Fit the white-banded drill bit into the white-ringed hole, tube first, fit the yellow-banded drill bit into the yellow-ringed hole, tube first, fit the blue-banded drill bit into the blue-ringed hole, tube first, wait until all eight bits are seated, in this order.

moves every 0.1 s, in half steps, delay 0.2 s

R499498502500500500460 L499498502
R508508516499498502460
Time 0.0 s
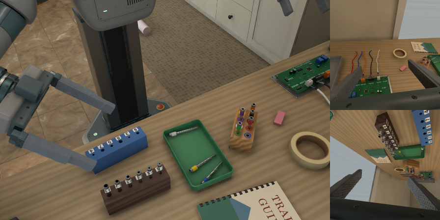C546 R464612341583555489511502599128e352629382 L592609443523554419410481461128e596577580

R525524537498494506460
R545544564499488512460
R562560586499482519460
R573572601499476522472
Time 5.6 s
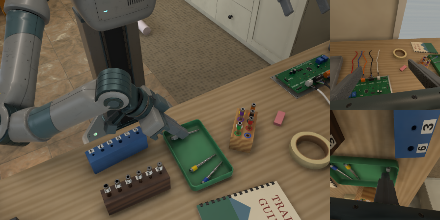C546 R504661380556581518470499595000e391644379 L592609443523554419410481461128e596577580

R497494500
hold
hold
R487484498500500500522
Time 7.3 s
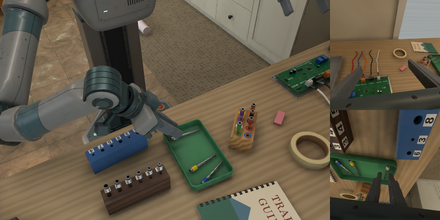C546 R499655379555581523461500592019e388640377 L592609443523554419410481461128e596577580

R499532502
R497530500
R497526500
R497516500
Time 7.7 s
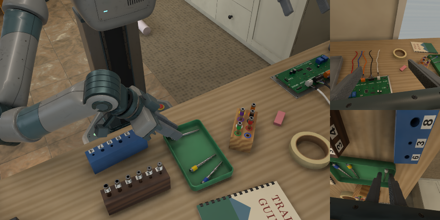C546 R499659379556580522463500593019e386643378 L592609443523554419410481461128e596577580

hold
hold
R497500500
hold
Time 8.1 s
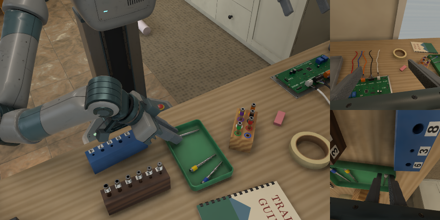C546 R499662379556580523463500593019e386644379 L592609443523554419410481461128e596577580

hold
R497498500498500499481
hold
hold
hold
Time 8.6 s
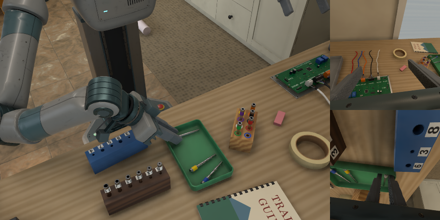C546 R499662379556580522463500593010e385644379 L592609443523554419410481461128e596577580

hold
hold
R497476500
R496454499500496500500
R487434498500478500500
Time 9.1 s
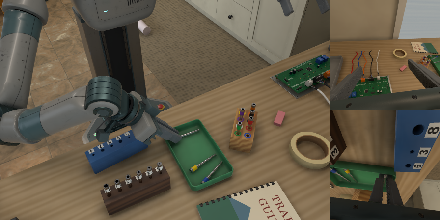C546 R499662379556580522463500593010e385644379 L592609443523554419410481461128e596577580

R475432494500458503500
R465452490500440503500e531456473
R459476488502432501500
R464508489501442498500
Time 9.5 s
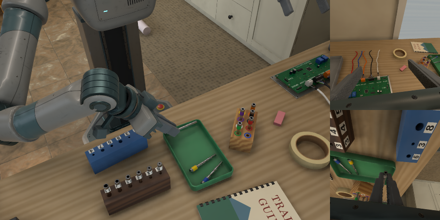C546 R497654379552581529451500587010e387639376 L592609443523554419410481461128e596577580

R471528492502456497500
R482530497
R490524500
hold
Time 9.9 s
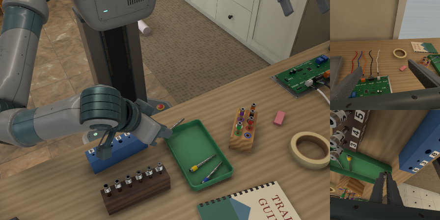C546 R491655377541580544427500569010e391636374 L592609443523554419410481461128e596577580

hold
hold
hold
hold
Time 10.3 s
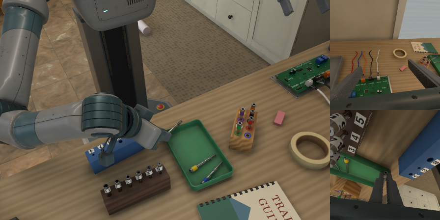C546 R491657377540580545425500567010e391637375 L592609443523554419410481461128e596577580

R497498500500500500510
R497498500500500500509
hold
hold
hold
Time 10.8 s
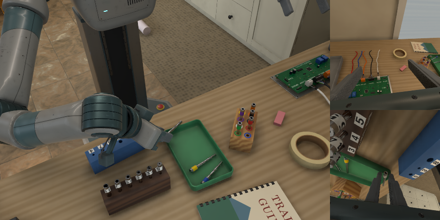C546 R491657377540580545425500567018e391637375 L592609443523554419410481461128e596577580

hold
R492498494502500497500
R486498488503500495500
R483502486506500495500
R485508487506500495500
R487512491
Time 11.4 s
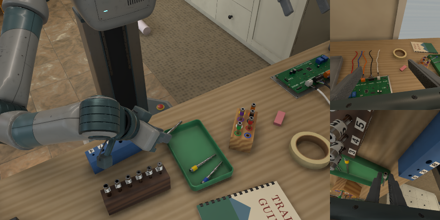C546 R490657376541579546425500567019e390637375 L592609443523554419410481461128e596577580

R492512494
hold
hold
hold
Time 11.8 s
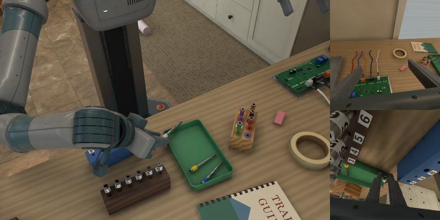C546 R488659374542577548425500566019e388638376 L592609443523554419410481461128e596577580

R497500500
hold
hold
R497498500500500500481
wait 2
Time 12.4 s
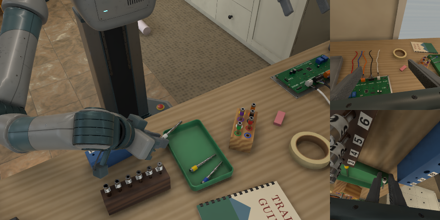C546 R488659374542577548425500567018e388638376 L592609443523554419410481461128e596577580

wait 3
R499468502
R502434501498498496500
R515398503483486486500
R531382505468472472500
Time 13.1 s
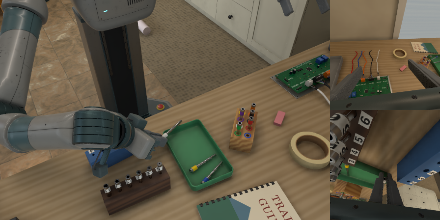C546 R488657374542577548425500567010e388638375 L592609443523554419410481461128e596577580

R553384508446456459500
R569398507431446451500
R579420509419438448500
R585436508414434449500
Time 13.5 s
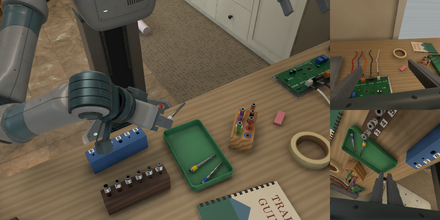C546 R494640374547578540418523552010e392631372 L592609443523554419410481461128e596577580

R589450509407432454500
R589460509404434459500
R591468510402434465500e553488498
R591474510398434472500e553488498
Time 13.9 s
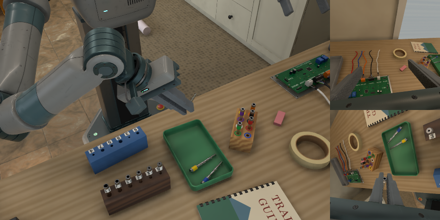C546 R508630376557579522419558502010e399626370 L592609443523554419410481461128e596577580

R591480510396434478500
R592486509394436484500
R592496509394438491500
R591502510395442497500
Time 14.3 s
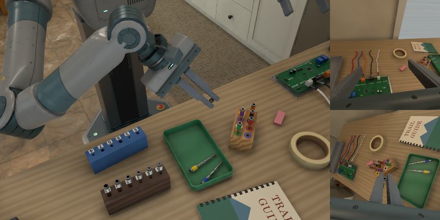C546 R522627377565576500438554442010e407624369 L592609443523554419410481461128e596577580

R579508509410452500500
R563512508431464500500
R540514506458480500500
R519516501480490501500
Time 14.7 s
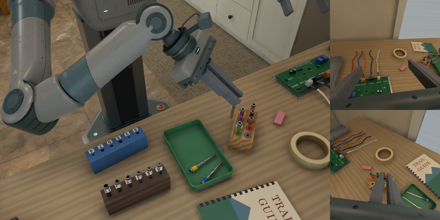C546 R537627378570569481463513408010e416619369 L592609443523554419410481461128e596577580

R504512501
hold
hold
hold
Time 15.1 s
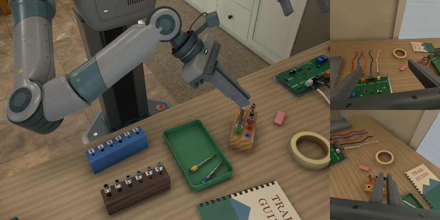C546 R541630379571567477469500405010e419619369 L592609443523554419410481461128e596577580

hold
R500500500
R503502500501500498500
hold
R500502500
R497500500501500498500
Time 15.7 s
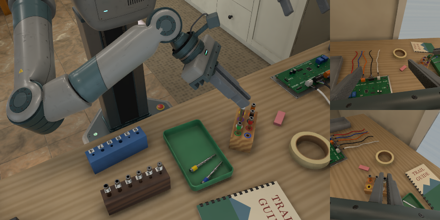C546 R541630379571567477469501405010e419620369 L592609443523554419410481461128e596577580

hold
hold
hold
R497500500500500500508
